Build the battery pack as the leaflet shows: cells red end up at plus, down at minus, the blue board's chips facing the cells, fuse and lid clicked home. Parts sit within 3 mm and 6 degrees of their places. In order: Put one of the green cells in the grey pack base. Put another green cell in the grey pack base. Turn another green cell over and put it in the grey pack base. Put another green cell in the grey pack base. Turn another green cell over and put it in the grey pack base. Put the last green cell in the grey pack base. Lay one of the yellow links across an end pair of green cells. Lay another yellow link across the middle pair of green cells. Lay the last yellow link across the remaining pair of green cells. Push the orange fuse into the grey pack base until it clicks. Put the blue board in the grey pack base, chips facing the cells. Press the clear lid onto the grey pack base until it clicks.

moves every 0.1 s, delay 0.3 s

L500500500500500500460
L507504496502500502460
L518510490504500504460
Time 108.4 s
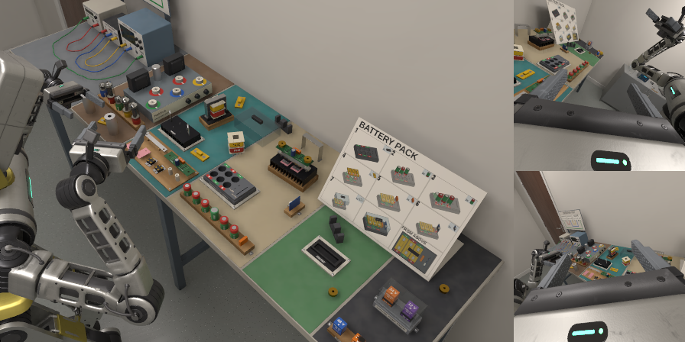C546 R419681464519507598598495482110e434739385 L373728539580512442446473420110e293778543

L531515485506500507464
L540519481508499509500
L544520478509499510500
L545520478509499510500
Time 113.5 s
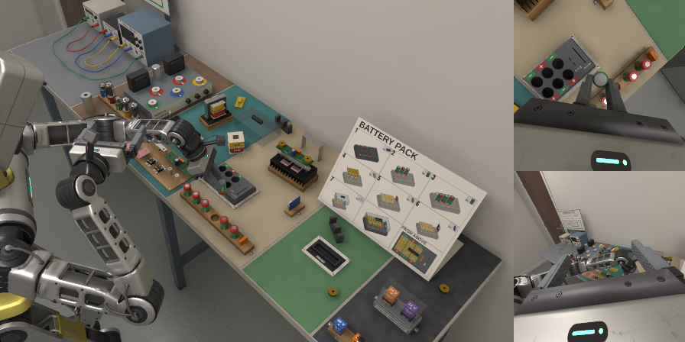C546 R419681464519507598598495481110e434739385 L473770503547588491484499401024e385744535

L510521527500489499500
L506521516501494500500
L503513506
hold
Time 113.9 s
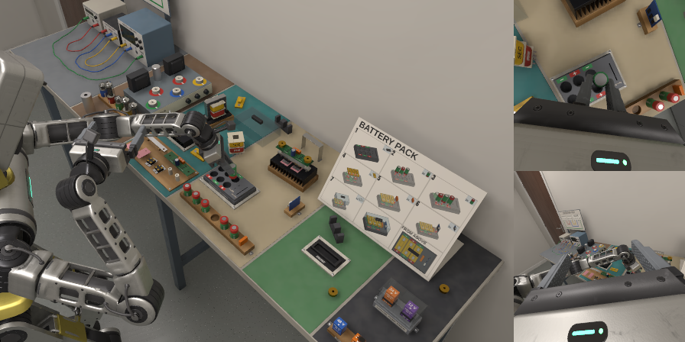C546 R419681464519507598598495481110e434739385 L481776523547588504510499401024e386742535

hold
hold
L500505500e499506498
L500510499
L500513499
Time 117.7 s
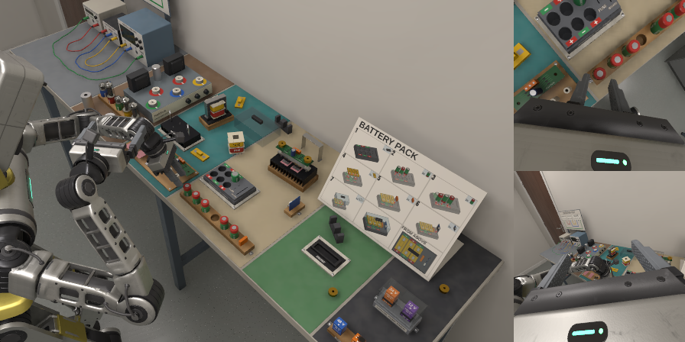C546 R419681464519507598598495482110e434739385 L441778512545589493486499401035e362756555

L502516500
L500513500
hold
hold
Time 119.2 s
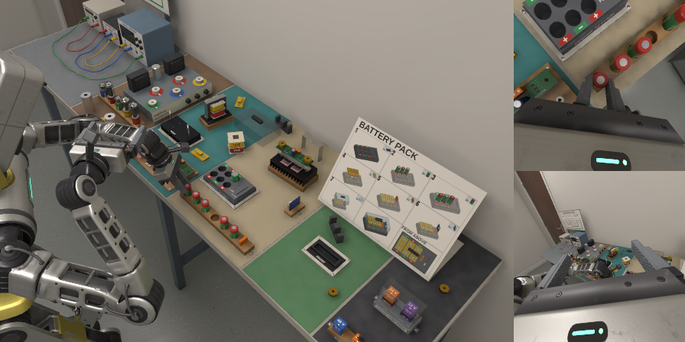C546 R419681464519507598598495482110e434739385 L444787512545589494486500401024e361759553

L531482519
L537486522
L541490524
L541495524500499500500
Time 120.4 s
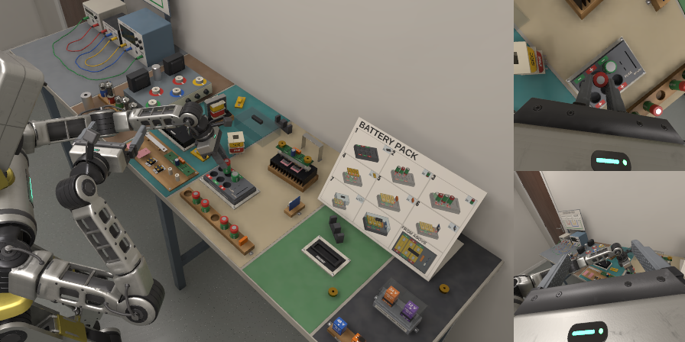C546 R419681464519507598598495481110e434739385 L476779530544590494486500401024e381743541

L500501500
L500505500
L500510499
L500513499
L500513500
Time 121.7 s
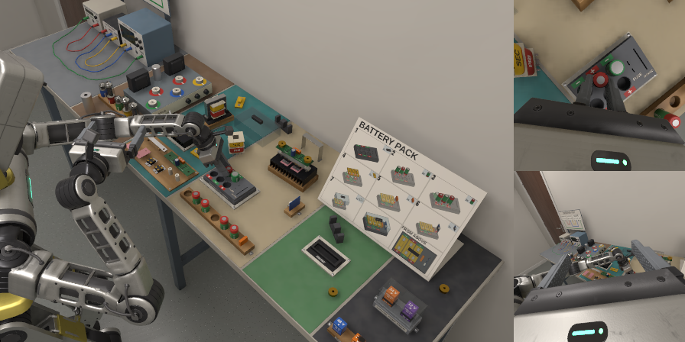C546 R419681464519507598598495482110e434739385 L476787531545589494486500401024e380747541

R530546503487508507465 L500480499499500499500
R533549502486508508500 L496473497496501497500
R533550502485508508500 L492471494492501496500
R533550503485508508500 L490473493488501494500
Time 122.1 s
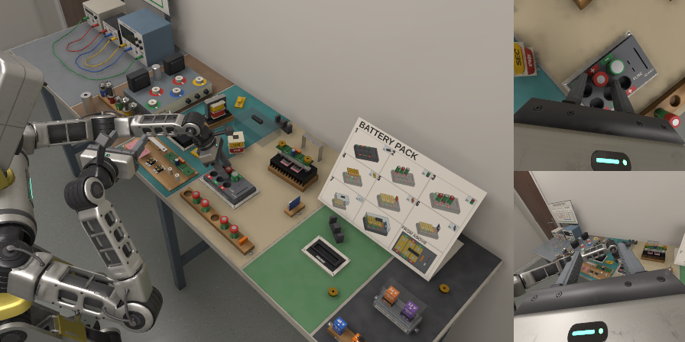C546 R426691464524518595597499476052e433743381 L476786531544589494486500401044e381746541

R533549502486509507500 L490476491485501492500e483512513
R532549502486509507500 L489478491484501491500e482515512
R532549501486508508500 L489477490484502491500e482514511
R532549501486508508500 L489477490484502491500e483513509
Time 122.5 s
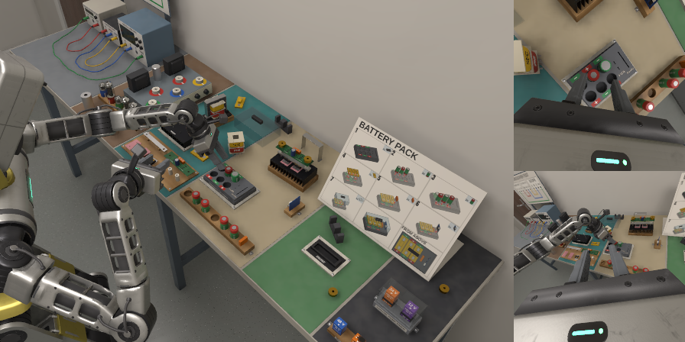C546 R440712465531541586593504464035e430748376 L473774528550585484485490402044e377746546

R532548501486509507500 L488476490484502492500
R531548501485509507500 L487476491484501492500
R530548501485508508500e502505515 L487476491484501491500
R530548501485509508500 L487476491484502491500
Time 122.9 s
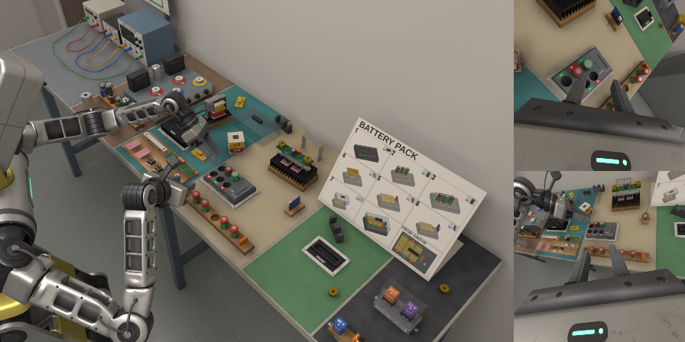C546 R454734466535561571588506452035e428751376 L469764524560572464480470407044e369752551

R529548501486509507500 L487475491484502491500
R527546500487508507500 L487475491484502491500
R525543500489507506500 L487475491484502491500
R520535501492505503500 L487475492484501491500
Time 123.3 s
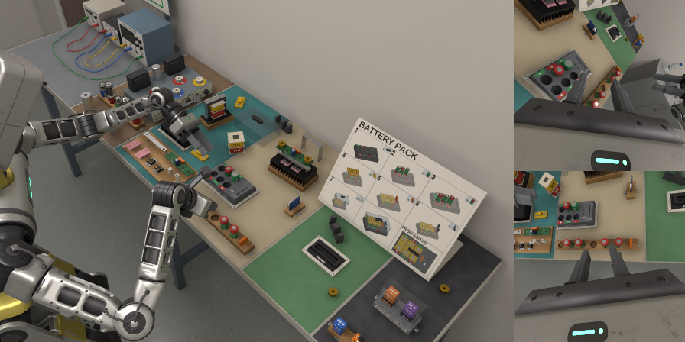C546 R468755466534579551580504440035e429753382 L463754520567553447473451417044e362758553

R514526501496502501500 L487476492484501492500
R507514500 L489479494486501493500
R502505500 L492484495490501494500
L496491497494501497500
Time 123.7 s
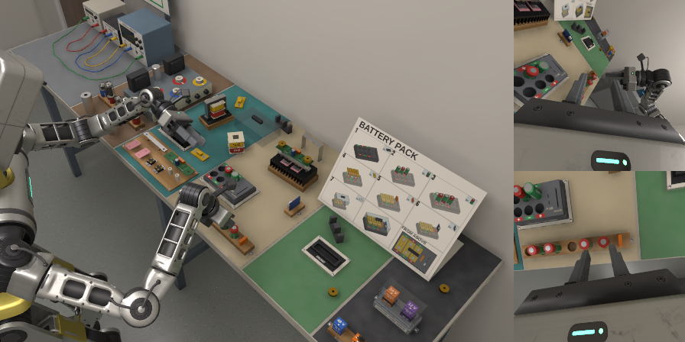C546 R478773466531589534573500432035e430753389 L457743517571530436464437431044e356764553

L499497499498501499500
hold
hold
R502505503
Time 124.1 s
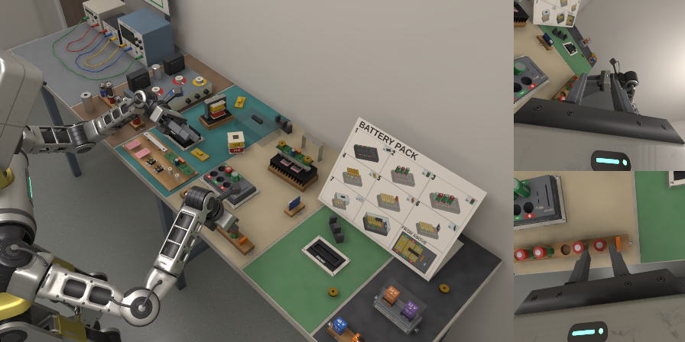C546 R480777466531589533573500432035e430754390 L453736515572514432458430442044e353768551

R505510505500501501500
R505515505
R503516503500500500500
R501517501
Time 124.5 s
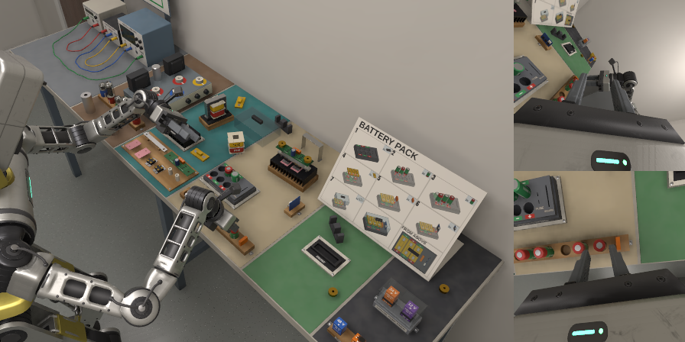C546 R480778466531589533573500432035e430754390 L453736515571513431458430443044e354768551

R500515501
R500509500
hold
hold
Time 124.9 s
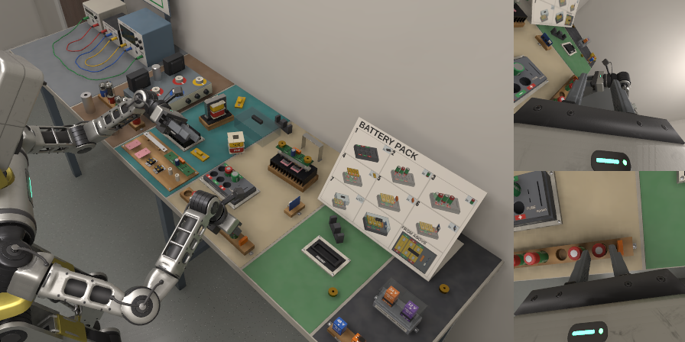C546 R482785468530590532573500431035e429756391 L453736515571513431458430443044e354768551

R500500500
R500500500500500500465
hold
hold
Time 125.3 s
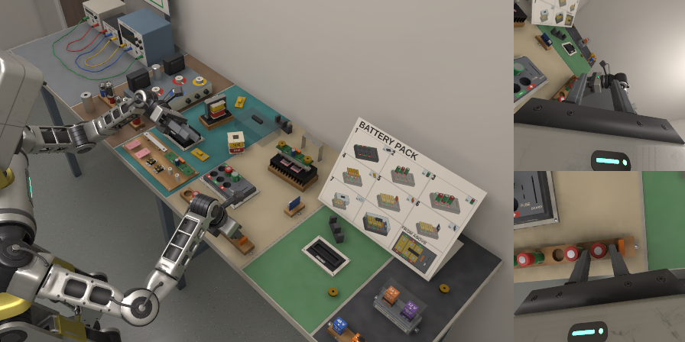C546 R482787468530590533573500431035e428757391 L453736515571513431458430443044e354768551

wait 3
R500489500 L501497497497500498500
R500478501501500500500 L502494493493500497500
R498471503504500501500 L503490490490501495500
R495471505507499502500 L504487489488501493500
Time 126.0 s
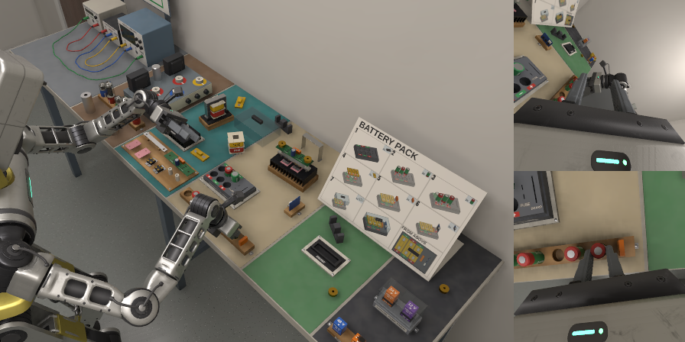C546 R482787468530590533573500431024e428757391 L453736515571513431458430443044e354768551

R494473508512498503500 L505486488486501493500
R493477509516498504500e496507494 L505486487485502493500
R493480509518498505500 L505487487486502492500
R493481509519497505500 L505489487487501493500
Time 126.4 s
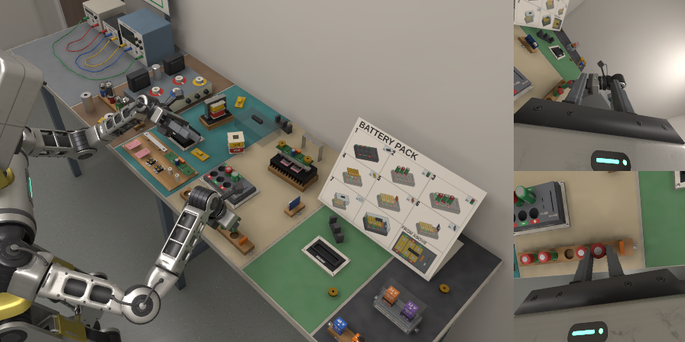C546 R481776469529588538573505432024e430754391 L455732511571499430452426453044e355772546

R493480509519497505500 L505493487489501495500
R492480509518498505500 L505495488492501496500
R492479509518498505500 L503498493
R492478510518497504500
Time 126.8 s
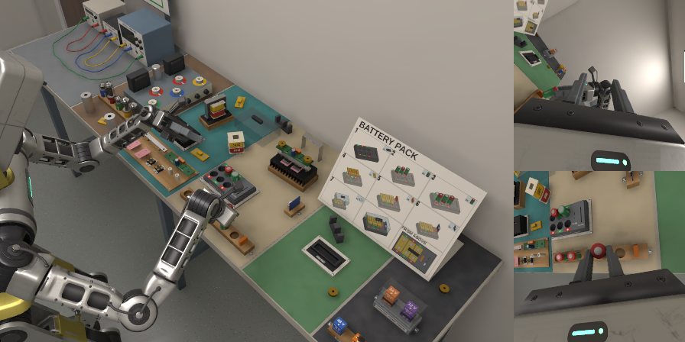C546 R478767473522577560574527439024e428757388 L457726505568477431443423470044e358777537

R492478510518497504500
R492479509518498505500
R492479508519498505500
R492478508519497505500
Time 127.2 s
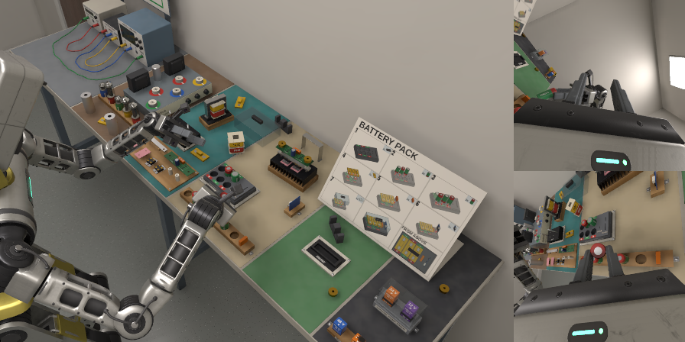C546 R475758477515559579574547452024e425762387 L458725502566469432440423476044e360779532

R492477508518497505500
R492477508518498505500
R492478507518498505500e490515513
R493478507518497505500
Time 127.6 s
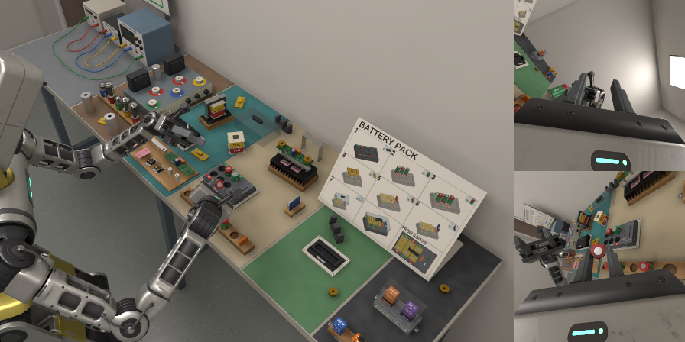C546 R471748481508535593572563470024e422767388 L458725502566469432440423476044e360779532

R493477507518497504500
R493477506518498504500
R493477505519498505500
R493478505518498505500
